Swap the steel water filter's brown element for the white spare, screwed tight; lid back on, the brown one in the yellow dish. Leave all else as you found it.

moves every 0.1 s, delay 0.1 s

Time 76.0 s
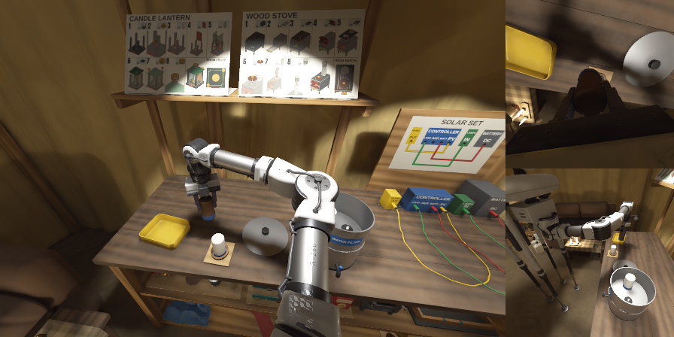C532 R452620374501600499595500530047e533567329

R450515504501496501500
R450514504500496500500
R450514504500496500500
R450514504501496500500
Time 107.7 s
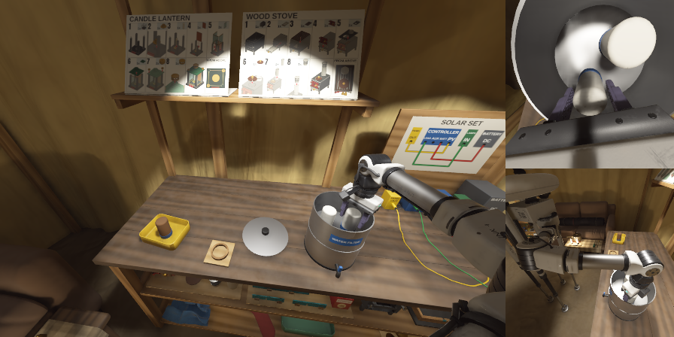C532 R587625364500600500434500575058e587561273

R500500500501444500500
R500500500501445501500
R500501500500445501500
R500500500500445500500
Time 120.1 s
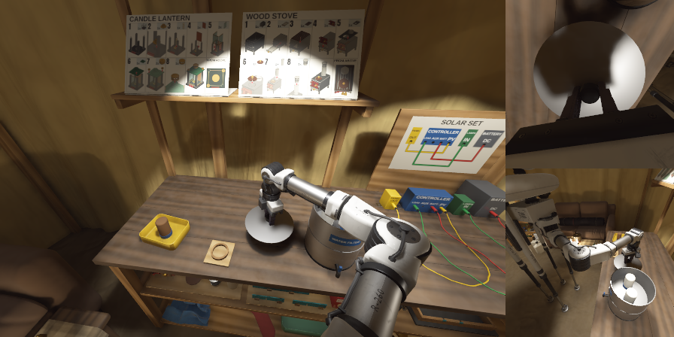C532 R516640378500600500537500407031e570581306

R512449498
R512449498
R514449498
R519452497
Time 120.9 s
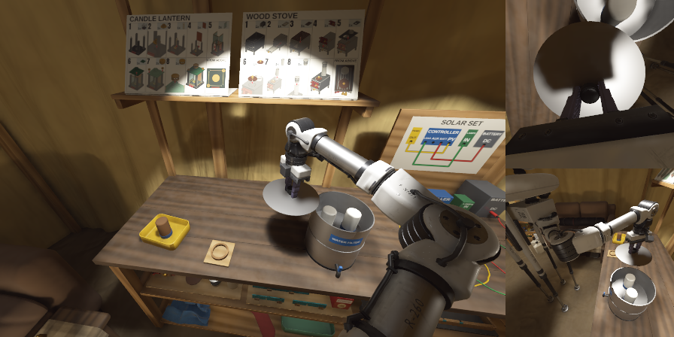C532 R534603374500600500537500407031e575562297

R551500489
R551500488e513493474
R551499489e511491474
R550499490e510498477
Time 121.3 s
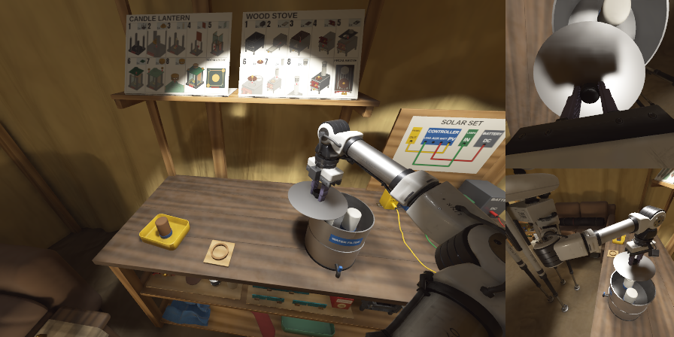C532 R556603370500600500537500407031e581562285

R547500490e508501482
R537500492
R525499494
R512499497
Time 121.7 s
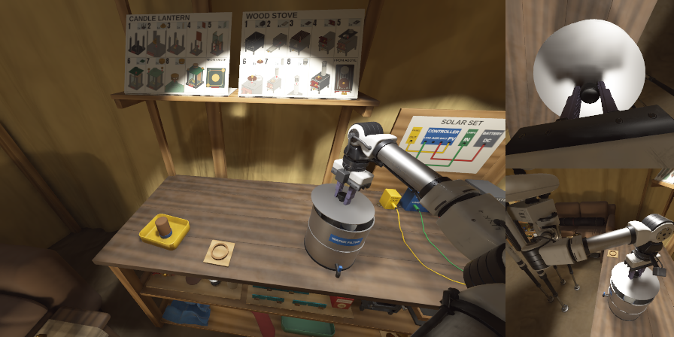C532 R575603366500600500537500407031e585561278

R504499499
hold
hold
R499506500
R498514500
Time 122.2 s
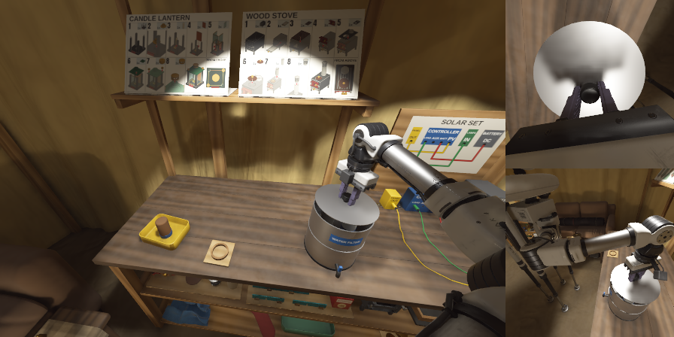C532 R577603365500600500537500407031e585561276

R499514499
R500510499
R500507500
R499507500
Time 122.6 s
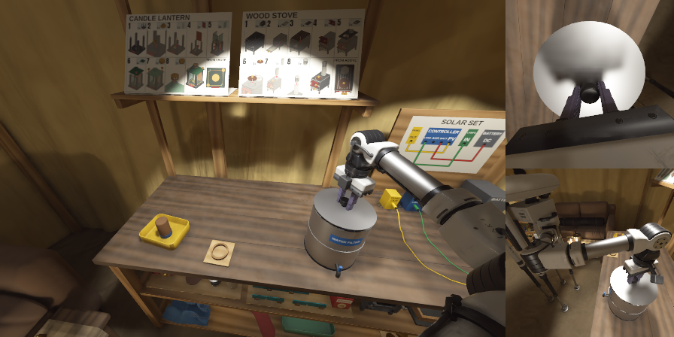C532 R577609365500600500537500407031e586564276

hold
hold
hold
R500500500500500500531
hold
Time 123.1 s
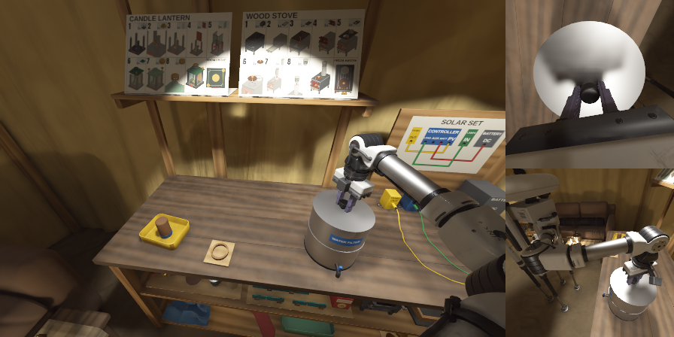C532 R576611365500600500537500407031e586565276

hold
hold
hold
hold
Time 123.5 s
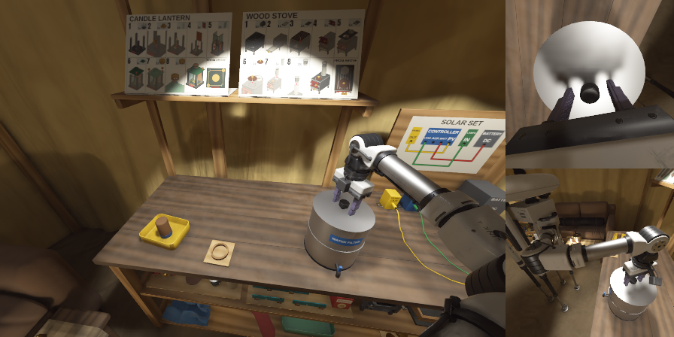C532 R576611365500600500537500407062e586565276

R500495500500500500540
R500485500500500500540
R499473497500500500534
R496463492
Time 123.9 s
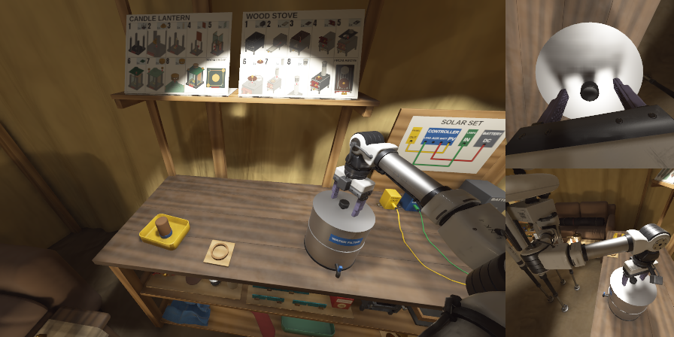C532 R576608365500600500537500407091e586564276

R490464482
R482474471
R478484463
R477488461
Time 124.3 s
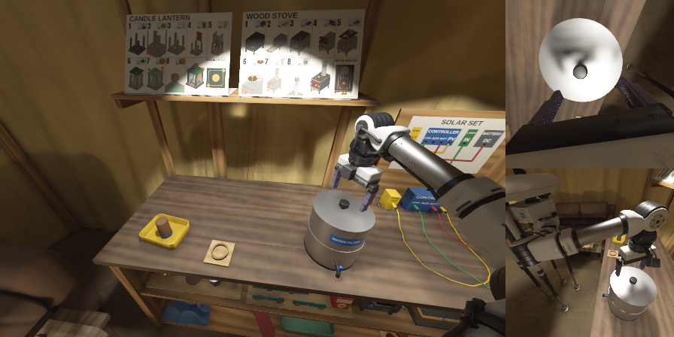C532 R572594358501600500537500407110e586557270

R480491466500500501500
R485494475
R491496485
R496498494
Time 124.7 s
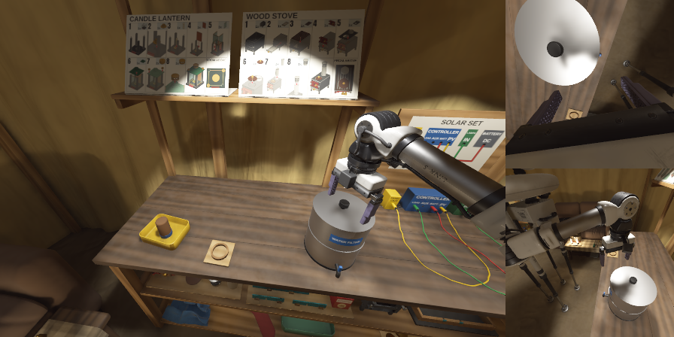C532 R563590343500600501537500407110e588554259

hold
R500501500
hold
hold
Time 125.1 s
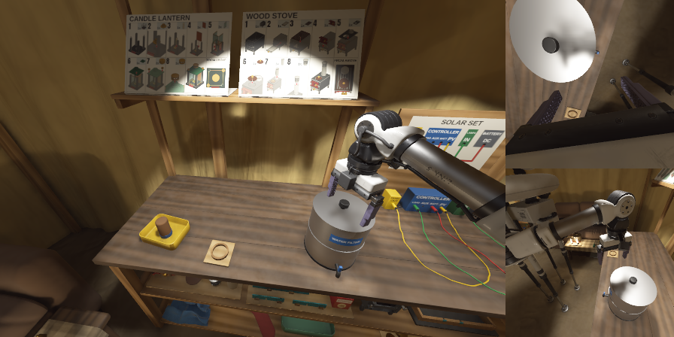C532 R562590342500600500537500407110e588554257

hold
hold
hold
hold
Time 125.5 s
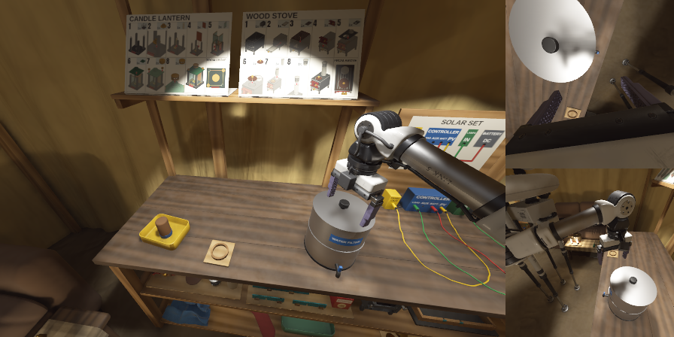C532 R562590342500600500537500407110e588554258

hold
hold
hold
hold
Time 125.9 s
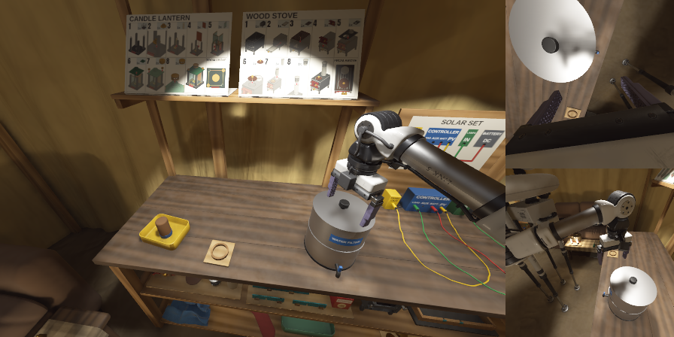C532 R562590342500600500537500407110e588554258

done
